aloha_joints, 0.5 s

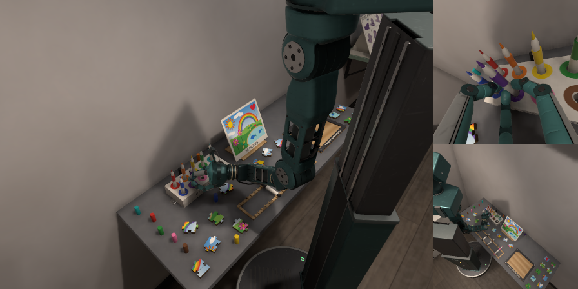R joints 55 -6 61 112 -76 26, 428 -154 81, 89 -11 -45, -45 -42 -79, 13, tips 0 -15 151, 16 9 152, -10 6 151. Torso joints 817. Base. Camera 204 564 873, 12 -76 -64, -99 -11 -7
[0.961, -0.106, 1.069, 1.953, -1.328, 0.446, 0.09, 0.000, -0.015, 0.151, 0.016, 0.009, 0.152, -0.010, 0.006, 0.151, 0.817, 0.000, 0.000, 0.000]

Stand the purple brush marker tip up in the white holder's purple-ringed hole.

[0.958, -0.066, 0.965, 1.962, -1.344, 0.389, 0.00, 0.001, -0.010, 0.149, -0.001, 0.002, 0.143, -0.001, 0.006, 0.147, 0.817, 0.000, 0.000, 0.000]
